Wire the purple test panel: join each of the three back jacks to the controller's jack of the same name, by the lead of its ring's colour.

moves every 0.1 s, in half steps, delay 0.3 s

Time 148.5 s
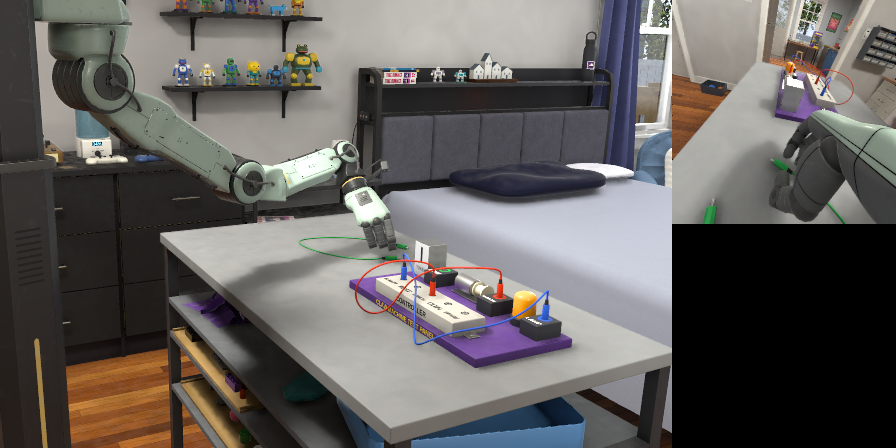C514 R537628695534594507520500402012t522534629i524578631m508552589r486548579e449580657

R503522488
R502522494500498500500
R499518498t501502500i500498500
R498512499t500505500i500494500
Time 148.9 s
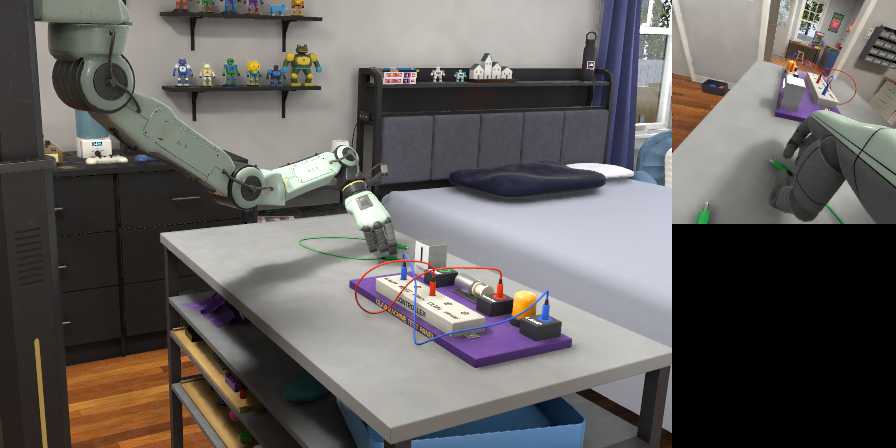C514 R538631692533594508522500402012t522534629i524578631m508552589r486548579e448583655

R500510500
R501506502i501494500
R500504500t500502500i501494500
R500504500i500494500
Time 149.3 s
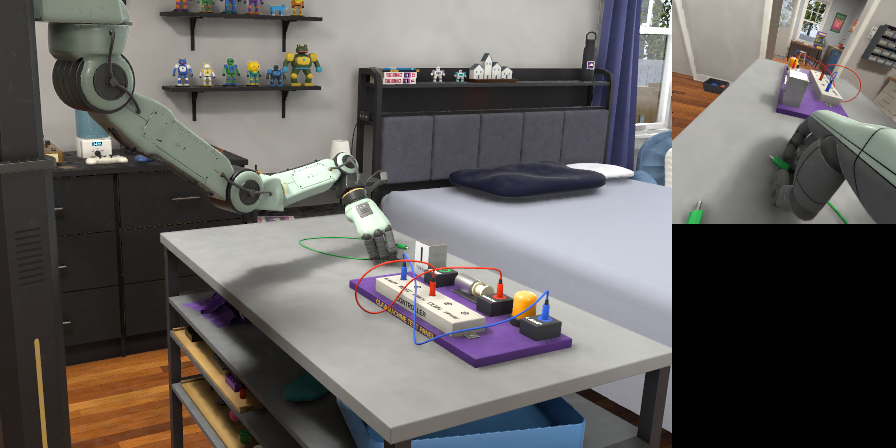C514 R538635691533594508523500403007t522537629i524574631m508552589r486548579e448584654

Rt500498500i500499499
Rt501502498i501496497m500500499r500500499
Rt501508496i502491494m500500496r500500497
R500498500t502513494i503487493r500500496
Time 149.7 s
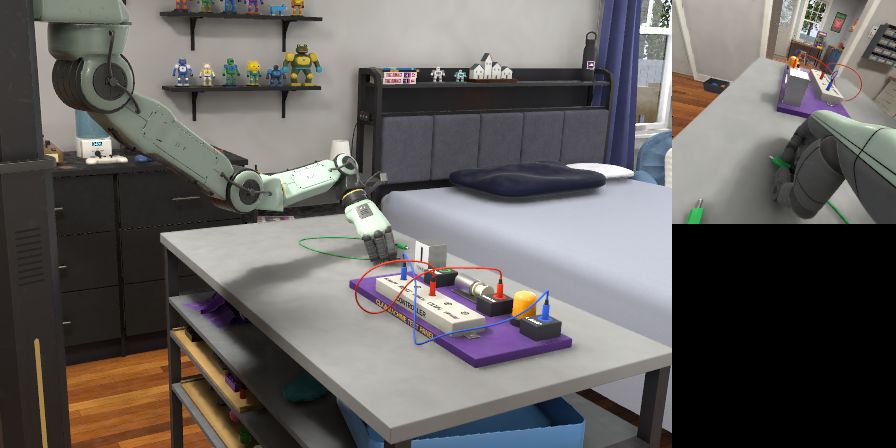C514 R538636692534594508523500403002t522540629i524568631m508552589r486548579e448584654

R500490500i502489494m500500496r500500496
R500484500t501509497i500491496m500500496r500500497
R500482500t501505499i499495498m500500496r500500497
R500482500m500500496r500501497
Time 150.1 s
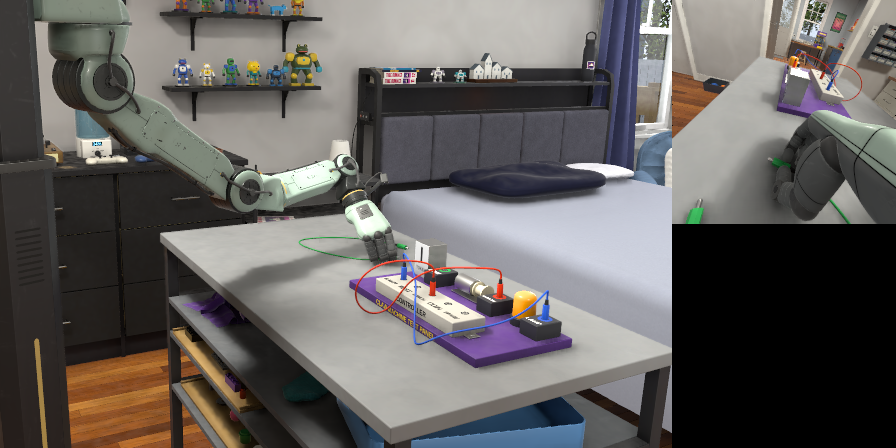C514 R538636692533594508523500403000t522541627i526565629m508553586r486548576e448584654

R500482500m500500496r500501497
R500488500m500500496r500501497
Rt502507498i501494497r500501497
Rm500501498
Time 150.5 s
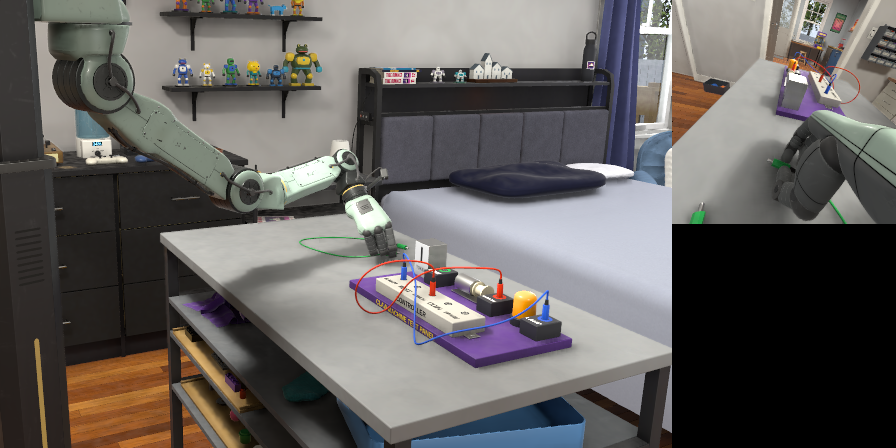C514 R538632692533594508523500403000t522541628i525565630m508553581r486549572e448584654

hold
R501498498i501493497r500502499
R501486496498498499500
R503472488496494501500
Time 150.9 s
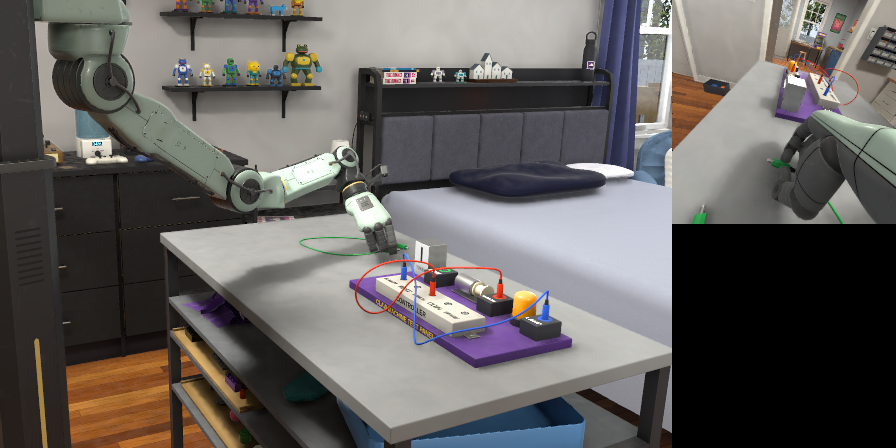C514 R538631692533594508523500403000t522541628i525566631m508553576r486550568e448584655

R508450471488488505500
R513436452479482507500
R516436442475478508500t502507497i501493496
R517444438475476510500t502509496i501491495
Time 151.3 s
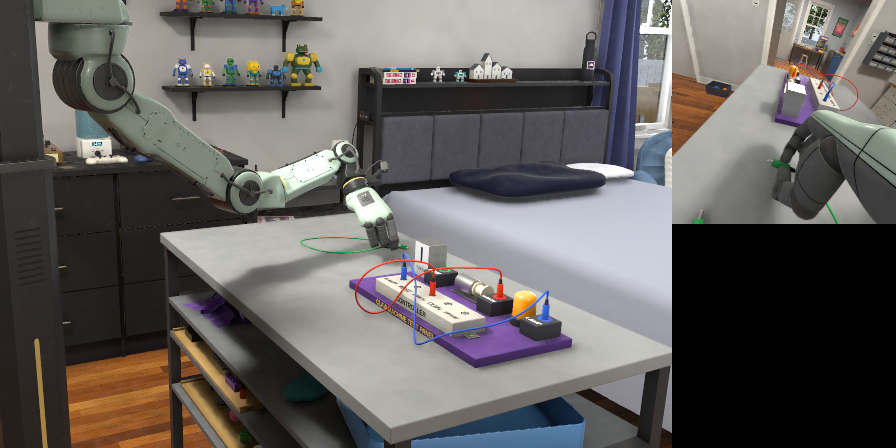C514 R538626690532594506526498404000t522541628i525565631m508554576r486552568e448584654

R517448438473476509500t502510495i501490494
R519454437473476507500t503512495i502489494
R519458437473476507500t503513494i503488493
R519460437475476510500t503514493i503487492
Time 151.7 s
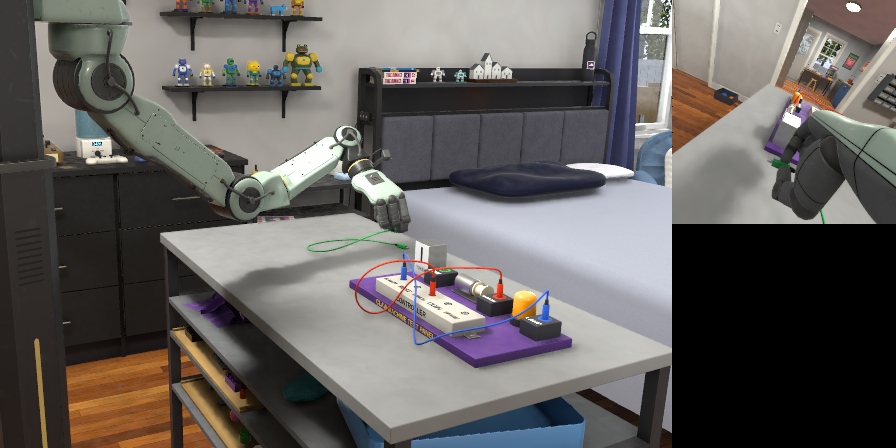C514 R541612676526596494543483411000t522541628i525565631m508554576r486552568e449587650

R519464439475476510500i500486491
R519466437473476507500t504516492i498486491
R519468437473476507500i503485492
R520470435475476508500
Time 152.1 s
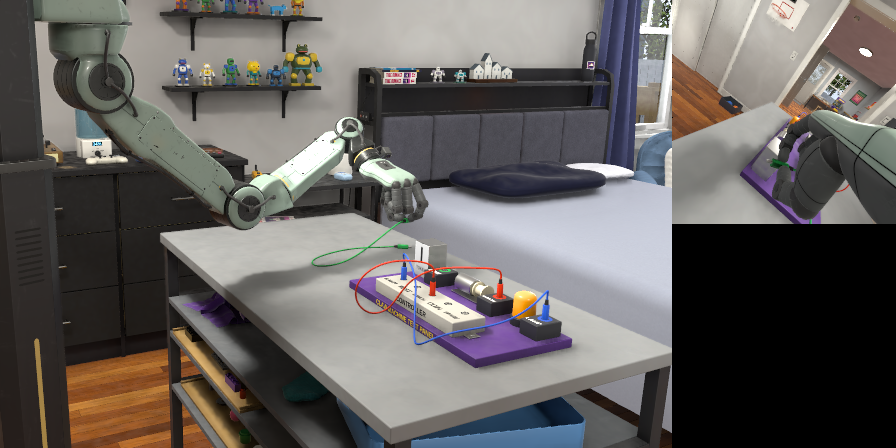C514 R546602660521595478562470428000t522542628i525565631m508554576r486552568e450591643

R522472435475476510500
R522476433475476510500
R522478435475476508500
R522478435475476508500
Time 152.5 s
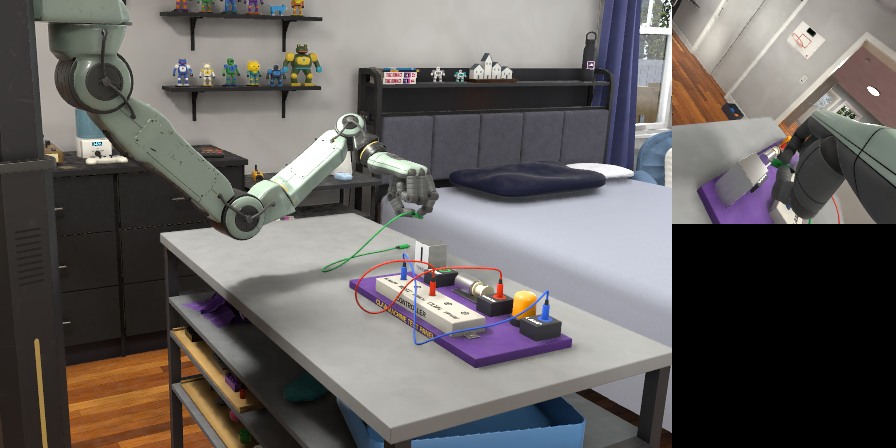C514 R550595645520591464576463447000t522542629i525565632m508554576r486552568e450595636

R520482435475476508500
R520486433475474508500
R522486433475474510500
R522488435475476510500
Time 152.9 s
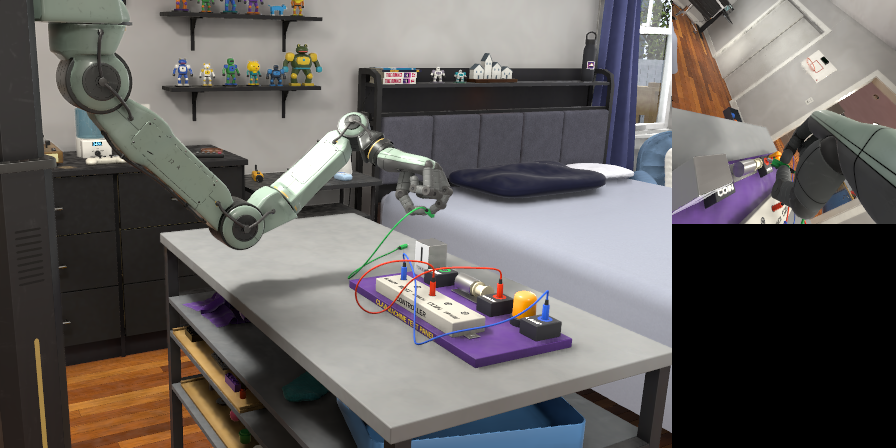C514 R555590630522585451587461470000t522542629i525565632m508554576r486552568e451599629

R519492437475476508500
R517496436475476508500
R517500436475476508500
R515504438475474510500
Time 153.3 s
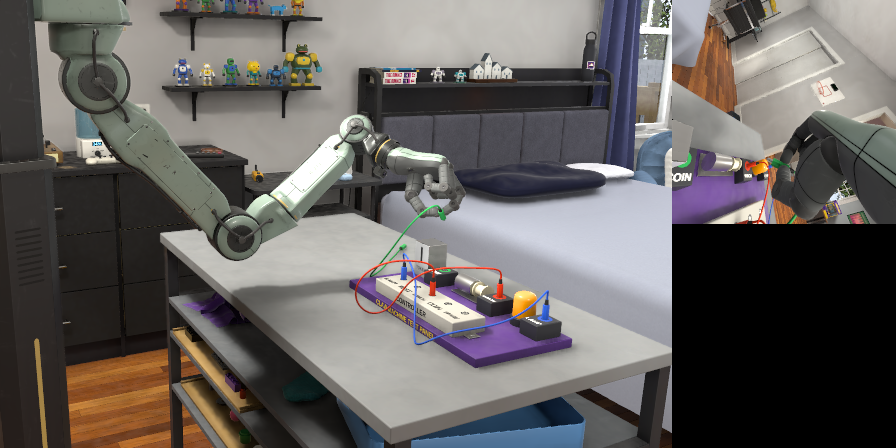C514 R560587615526576440593464495000t522542629i525565632m508554576r486552568e450602620

R512512441475474510500
R509516444475476508500
R502526447477476510500
R499532450477476510500
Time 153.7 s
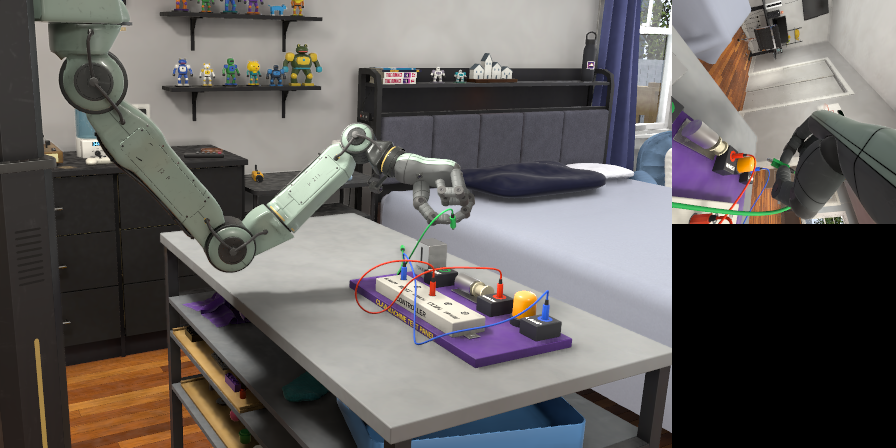C514 R563588602532567433594471517000t522542629i525565632m508554576r486552568e449604614

R494542453477476510500t502516492i503484490
R491552456477476510500
R488562461477476508500
R486566467479478509500
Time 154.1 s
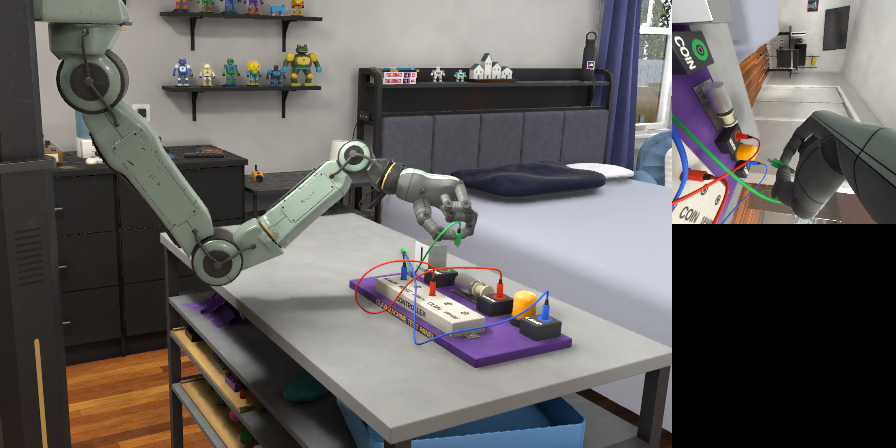C514 R564595589541556428590486541000t522542629i525565632m508554576r486552568e442610604

R487556478486486507500t502515493i503485491
R493540488493492502500t501511496i502489494m500501499r500500499
R497526495498496501500t501508497i502491495
R498516499
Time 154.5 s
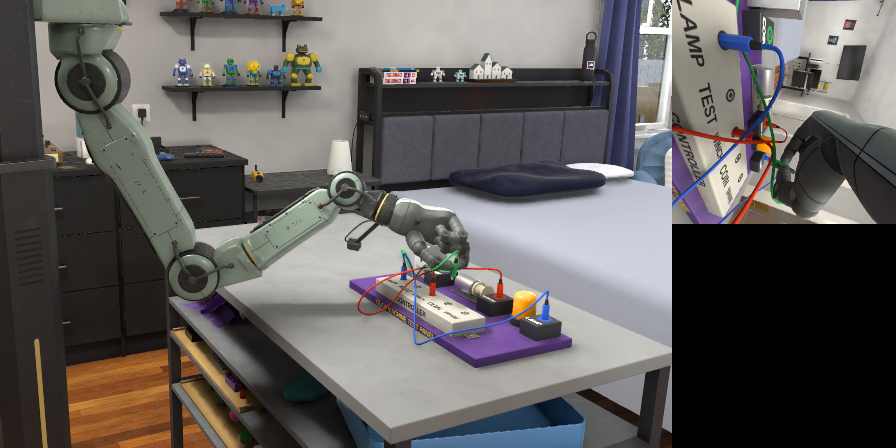C514 R562606583549548427584498554000t522542629i525565632m508554576r486552568e435615600

hold
R500504500
hold
hold
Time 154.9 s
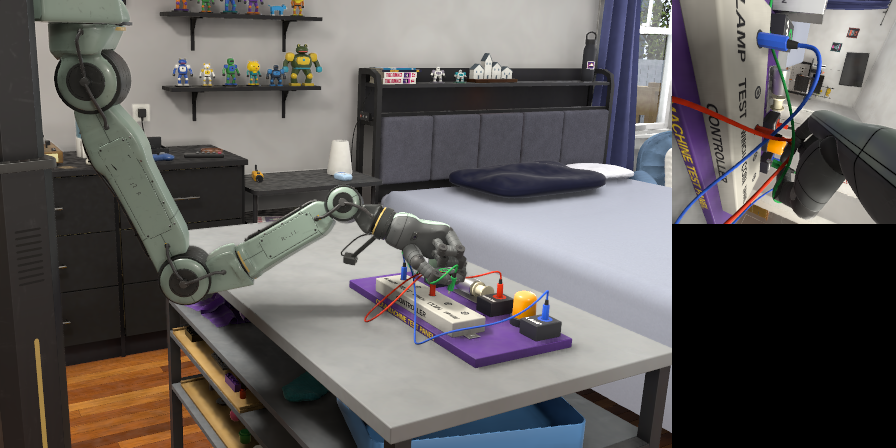C514 R561612582550547427582499557000t521541629i526565632m508555575r486552567e431617599

hold
hold
hold
hold
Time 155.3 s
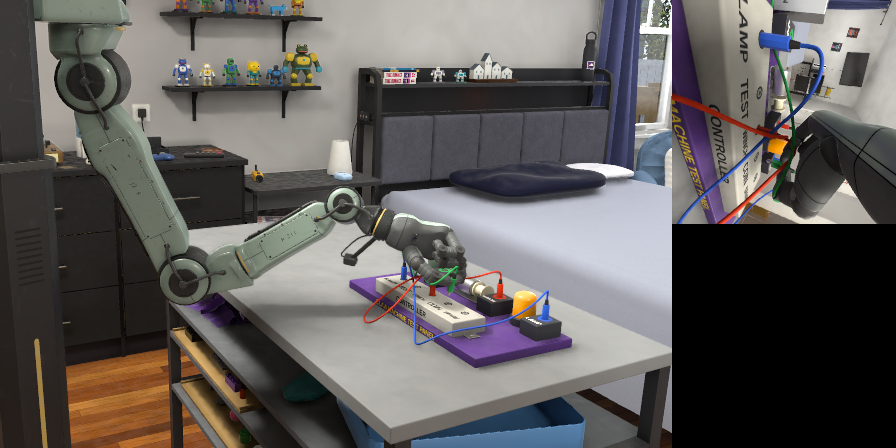C514 R561612582550547427582499557000t521541629i526565632m508555575r486552567e431617599

hold
R498506501494500490500
R495510505488500482500
R494512507487502480500t502509496i501490494r500500501
R495510505488502482500i501491494
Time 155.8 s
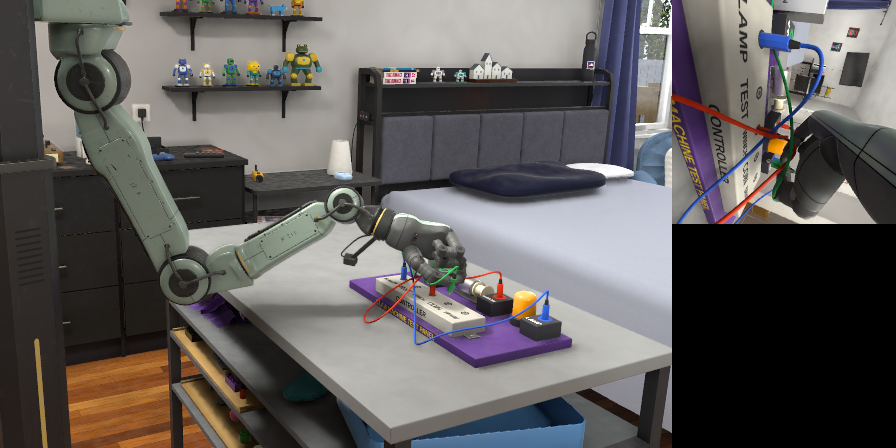C514 R561612582551546427582499557000t521541629i526565632m508555575r486552567e429617599

R495510503491500487500t502510496i502490494
R498508501494500490500t502509497i502491495
R499508502497500495500
R499508502
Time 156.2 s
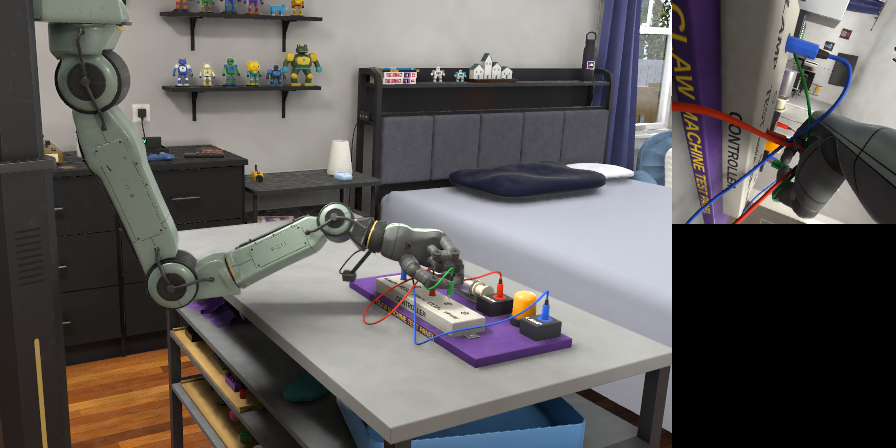C514 R560614582555532423583493556000t521541629i525565632m508555575r486552567e422620599

R499510502
R500510500t502509496i502490494
R500510500t502511495i502489493
R500510500t502512494i501487492m500500501
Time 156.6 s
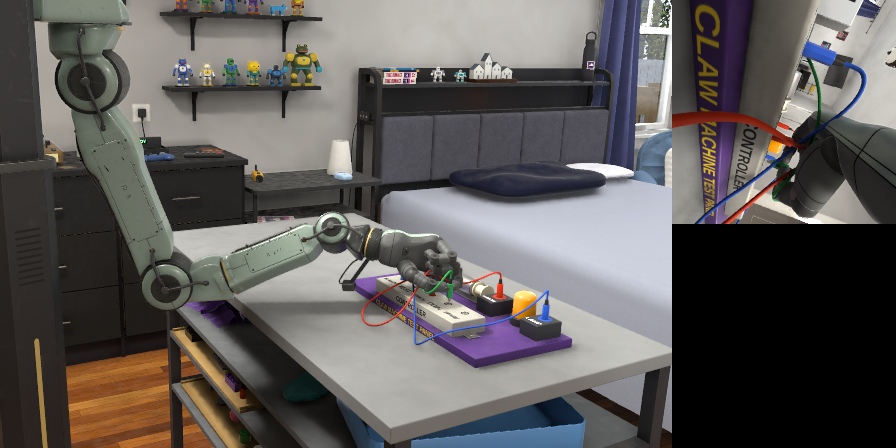C514 R560615583556529423582491556000t521541629i525565632m508555575r486552568e421620599

R499510502t502514493i500486491
Rt503515492i499485490
Rt503517491i497484489
Ri500484489
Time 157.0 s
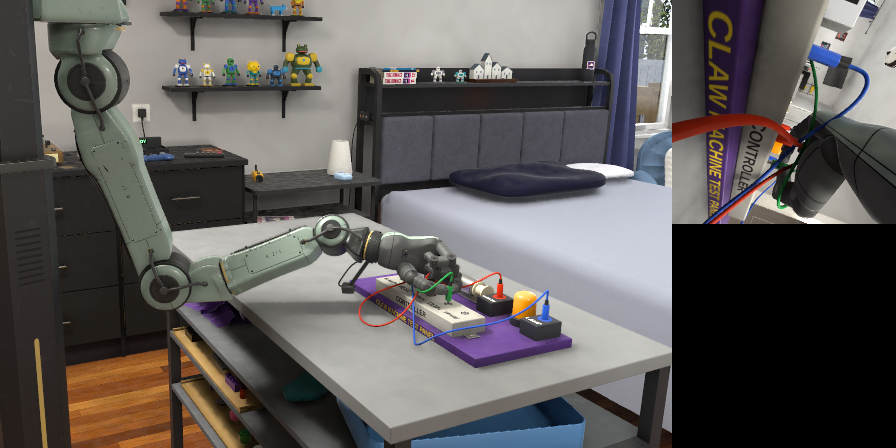C514 R560616583557529423582491557000t521542629i529565632m508554575r486552568e421620599

hold
hold
hold
hold
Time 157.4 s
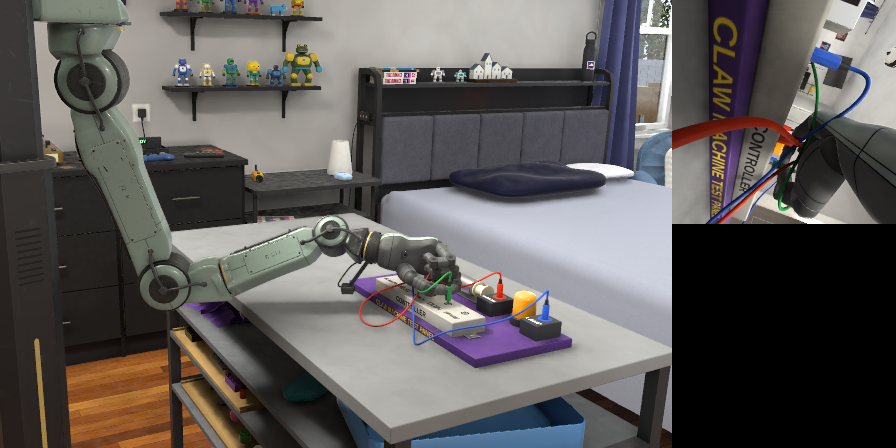C514 R560616583557530423582491557000t520542629i526565632m508554576r486552568e421620599

hold
hold
hold
hold
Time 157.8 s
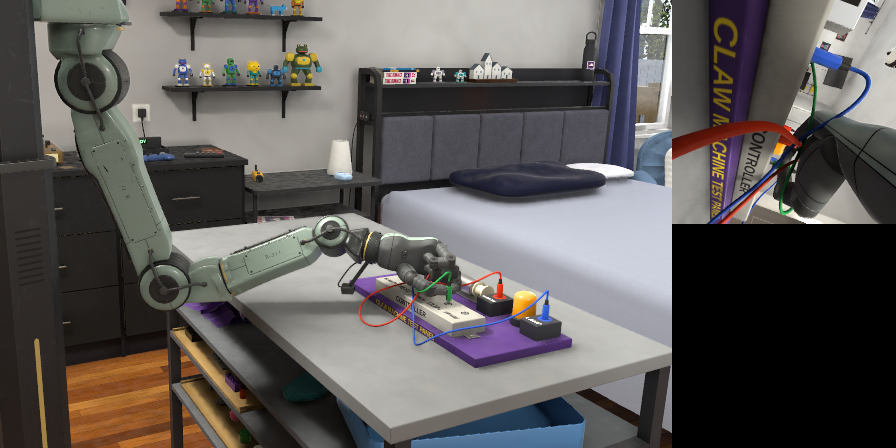C514 R560616583557529423582491557000t520542629i525565632m508554576r486552568e421620599

hold
hold
hold
hold
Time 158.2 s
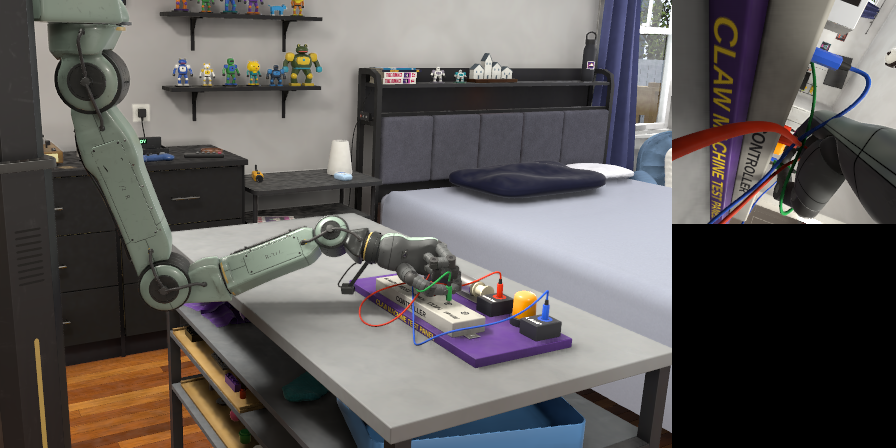C514 R560616583557529423582491557000t520542629i525565632m508554576r486552568e421620599

hold
hold
hold
hold
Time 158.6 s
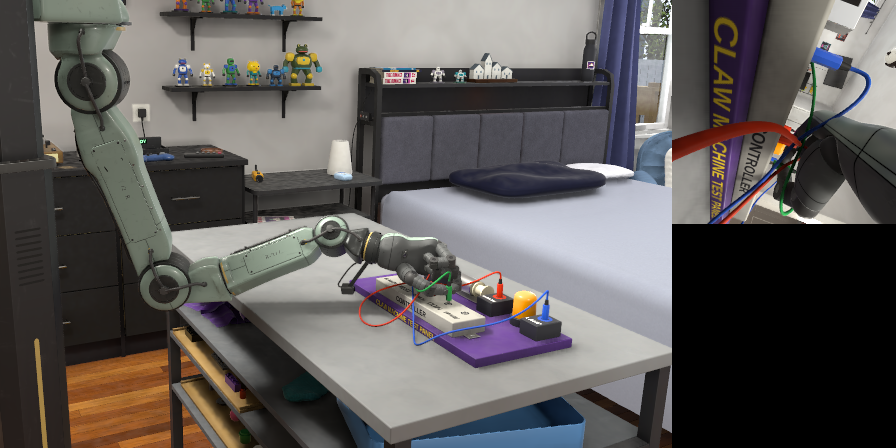C514 R560616583556529423582491557000t520542629i525565632m508554576r486552568e421620599

hold
hold
hold
hold
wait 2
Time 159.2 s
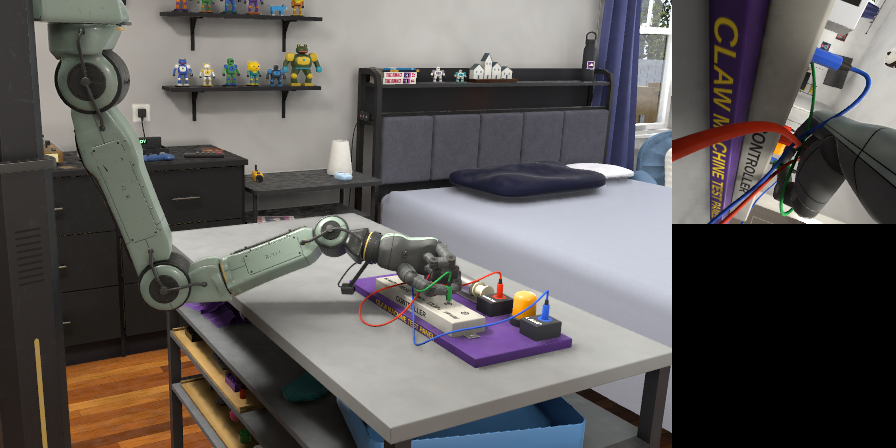C514 R560616583556529423582491557000t520542629i525565632m508554576r486552568e421620599

hold
hold
hold
hold
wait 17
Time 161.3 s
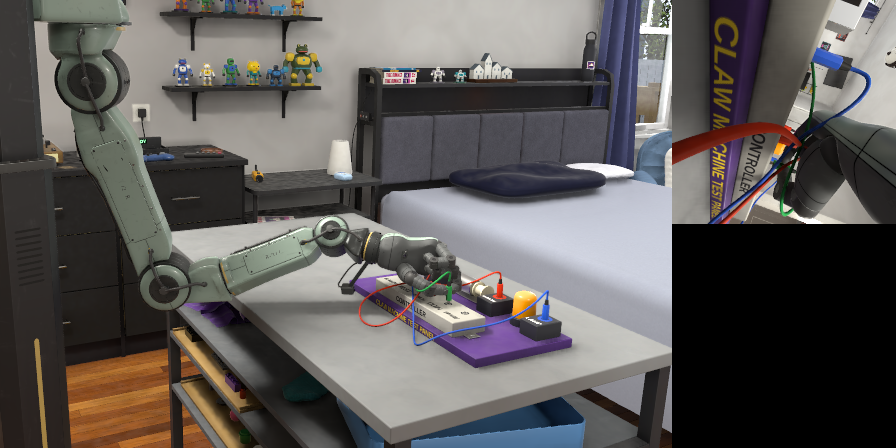C514 R560616583556529423582491557000t520542629i525565632m508554576r486552568e421620599

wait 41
R500506500
R499510502
R499512502
R500514500
hold
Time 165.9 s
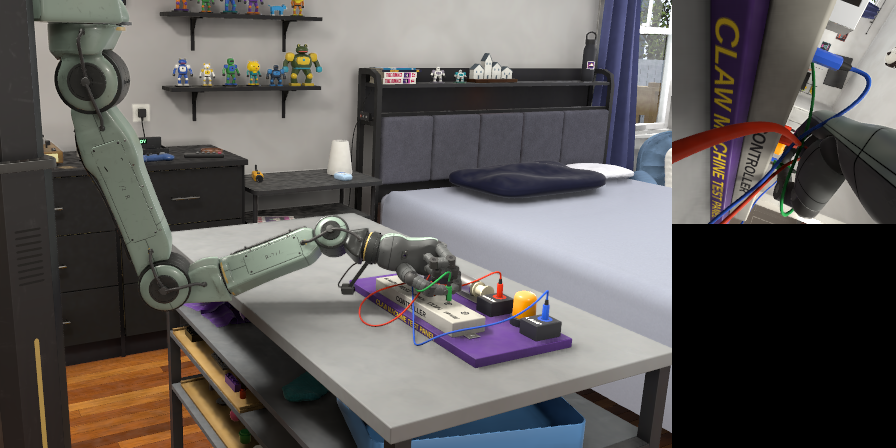C514 R559617583556529423582491557000t520542629i525565632m508554576r486552568e420620599

R502512501
hold
hold
hold
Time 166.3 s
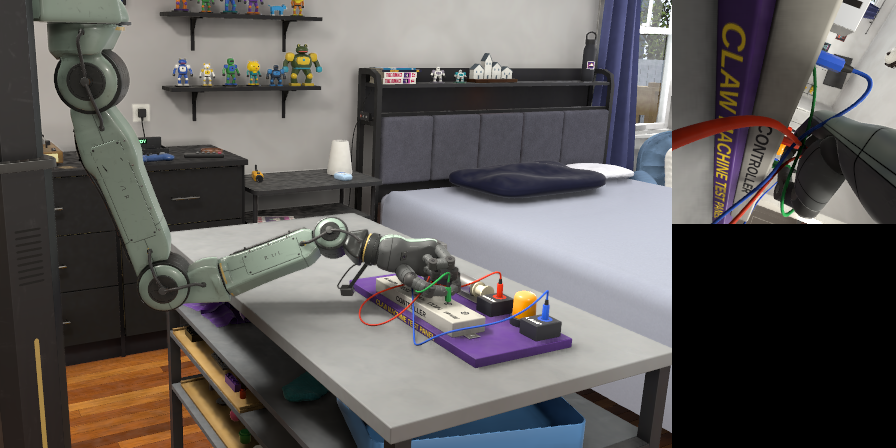C514 R559617583557529423582491557000t520542629i525565632m508554576r486552568e420620599

hold
hold
hold
hold
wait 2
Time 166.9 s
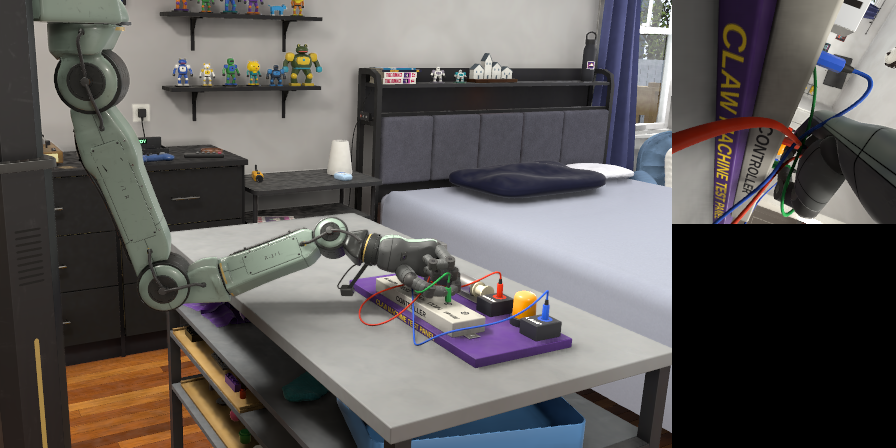C514 R559617583557529423582491557000t520542629i525565632m508554576r486552568e420620599

hold
hold
hold
hold
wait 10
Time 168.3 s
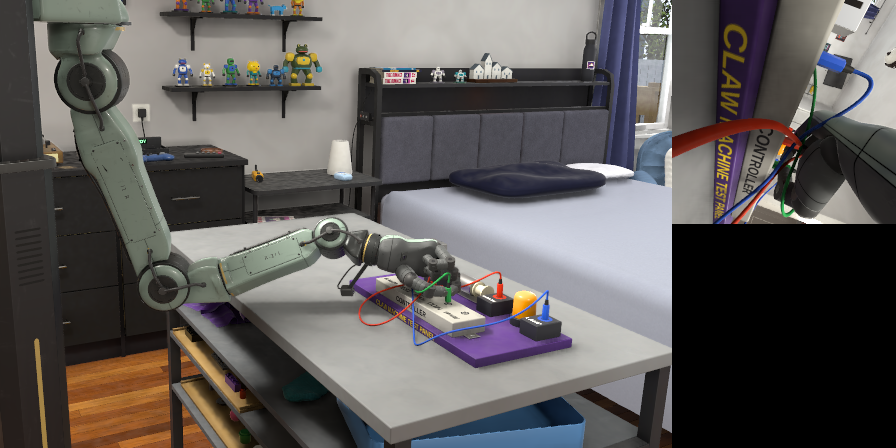C514 R559617583557529423582491557000t519542629i525565632m508554576r486552568e420620599

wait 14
R503512497t506522488i505479485
R503514495t506523487i505478484
R503518497
R503520497i505477483
R503522497
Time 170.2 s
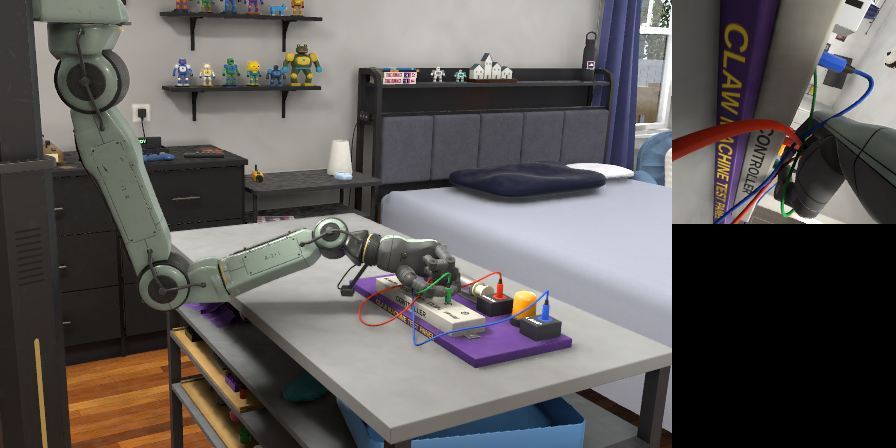C514 R559617583557529423582491557000t519542629i525565632m508554576r486552568e420620599

R503526497
R502528499
R502526499
hold
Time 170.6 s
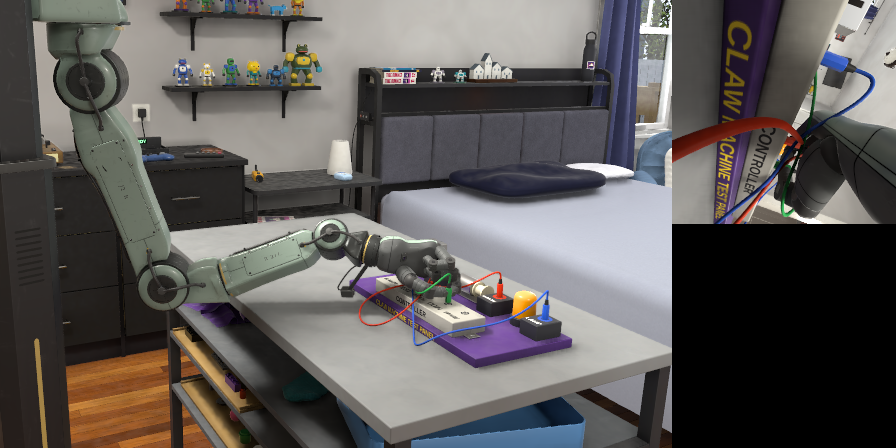C514 R559618583557529423582490557000t519542629i525565632m508554576r486552568e420620599

hold
hold
R502526499
hold
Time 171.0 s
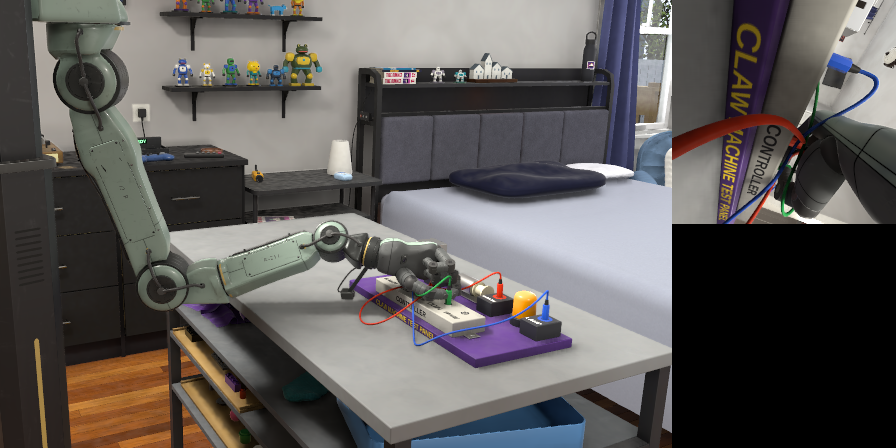C514 R560619583557529423582490557000t519542629i525565632m508554576r486552568e420620599

R500516500
R500504500
R501498502
R499496502
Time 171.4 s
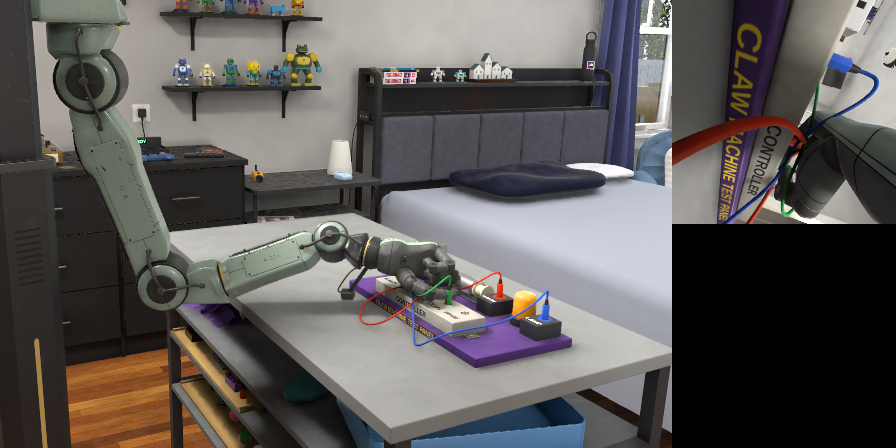C514 R560619583557529423582490557000t519542629i525565632m508554576r486552568e420620599

R499496502
hold
hold
hold
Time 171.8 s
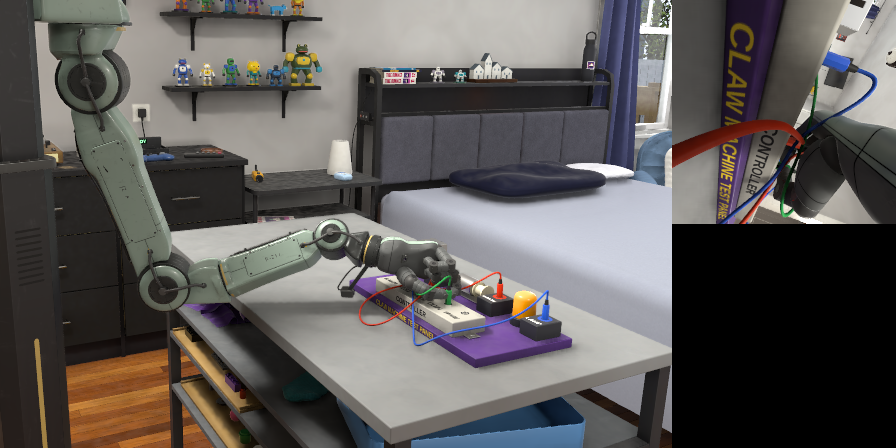C514 R559618583556530423582491557000t520542629i525564632m508554576r486552568e420620599

hold
hold
R501498502
hold
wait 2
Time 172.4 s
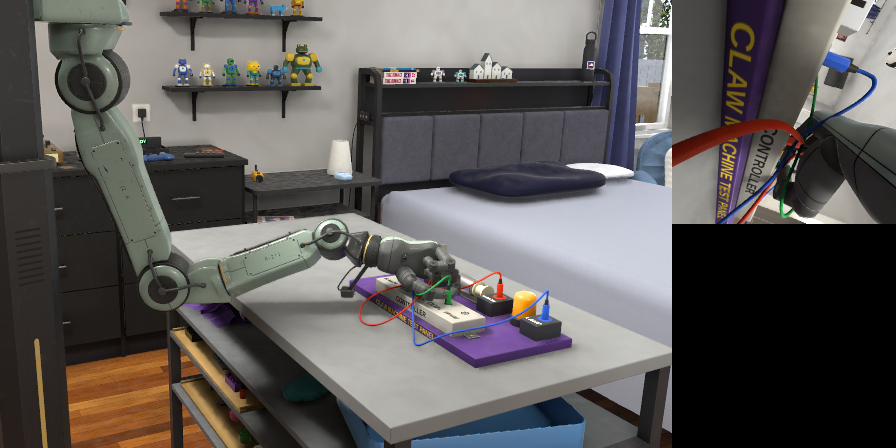C514 R559618583556529423582491557000t521542630i525564632m508554576r486552568e420620599

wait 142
Rt504522487i504480485m500500501
R501502502t503513492i502490491m500499505r500498504
Rt502501498i499504497m500500507r500497509
Rt502496500i499510499m500498510r500499508
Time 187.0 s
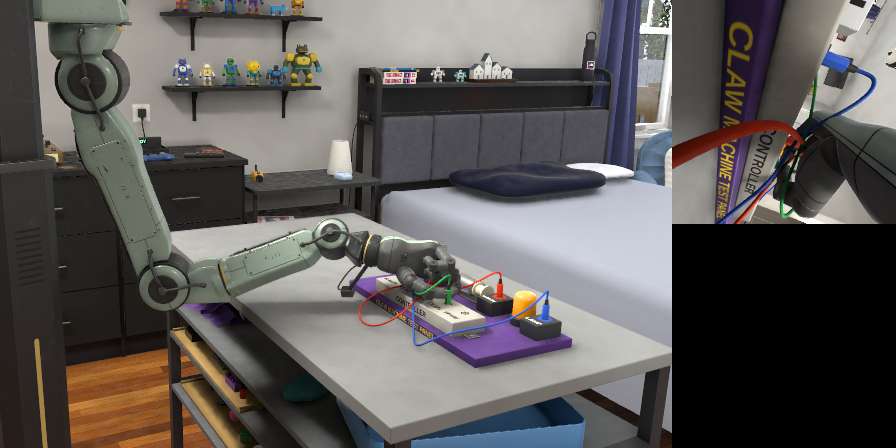C514 R559618583556529423582491557000t520542630i525564632m508554576r486552568e420620599

R499492504t502495500i499511499m500500505r500499507
R496480507i499507500m500500505r500499504
R489452511508502502500m500501507
R483426516516506502500t500498500i500501500m500500506
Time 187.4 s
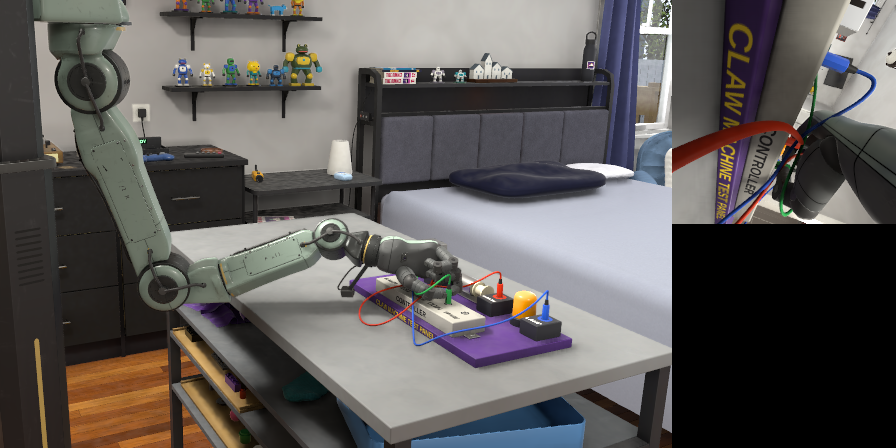C514 R559617583556529423582491557005t522539629i524574630m508552585r486549577e420620599

R479414523524508504500t500497500i500502500m500500501
R477416531531510506500t500498500
R480426542535510507500
R485444550537510510500
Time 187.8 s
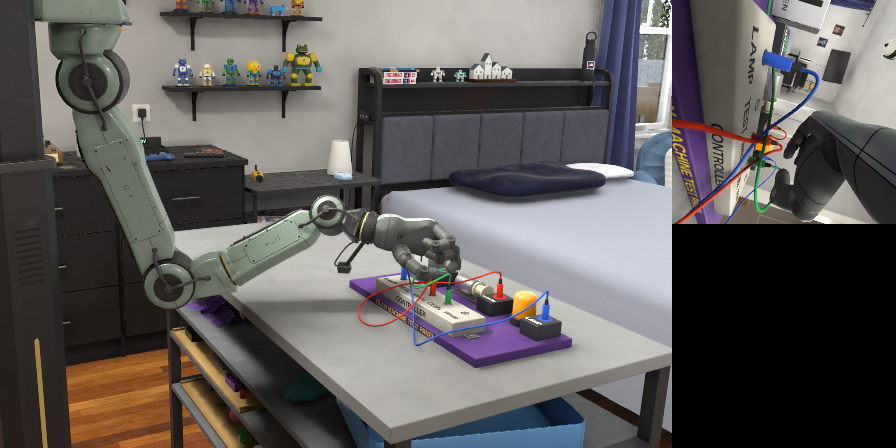C514 R556604587553539425584487553010t522536628i524577630m508552591r487548579e424619601

R490462561537510510500
R493476573535510509500
R496490584534508511500
R498502593536506512500
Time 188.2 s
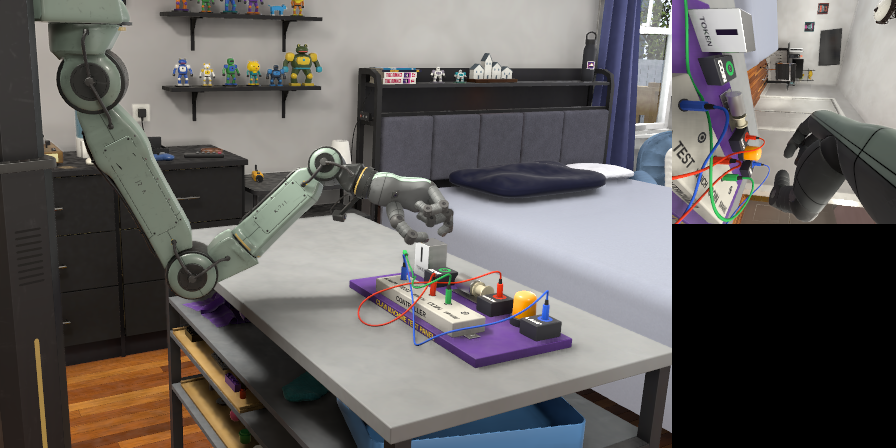C514 R552592598545561435588479542011t522535628i524578630m508552590r487548579e435614606

R499510597536504512500
R499514597534504511500
R499518597534504511500
R499522597534504511500
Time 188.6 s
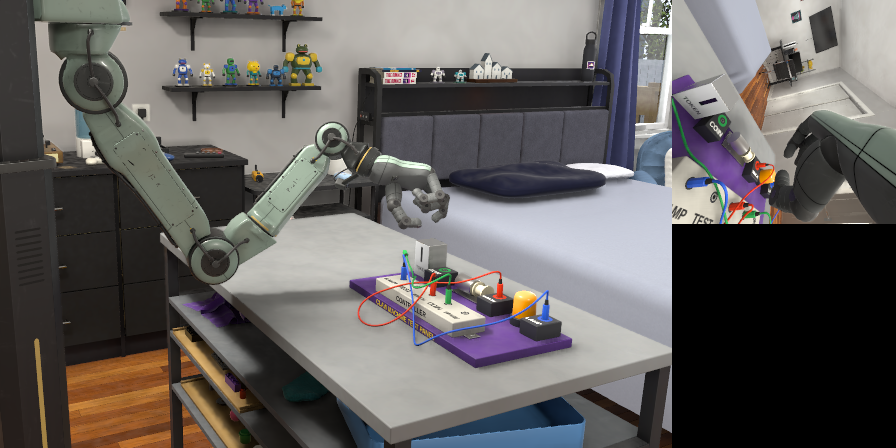C514 R551592616538578449592476532011t522535628i524578630m508552590r487548579e441610611

R499522597534504513500
R499522597536504514500
R497522595536504514500
R496524592536504512500
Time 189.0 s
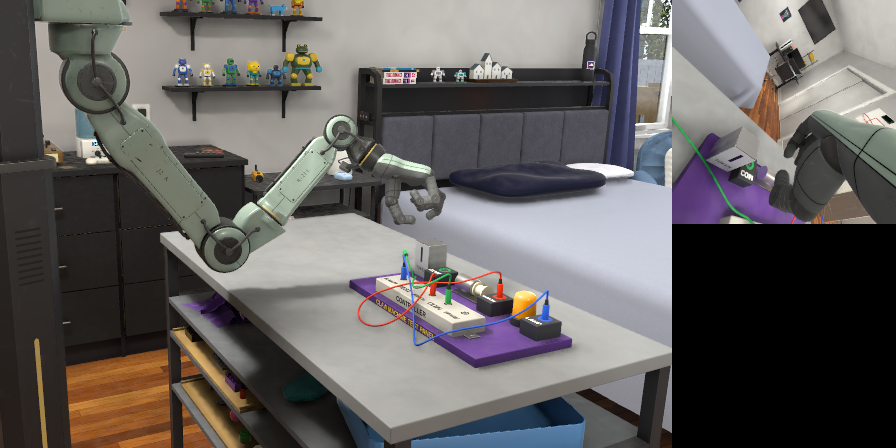C514 R550598642527592473595478522011t522535628i524578630m508552590r487548579e446605620

R495526588536502512500
R493528587536502514500
R493532587536504514500
R493538587536504514500
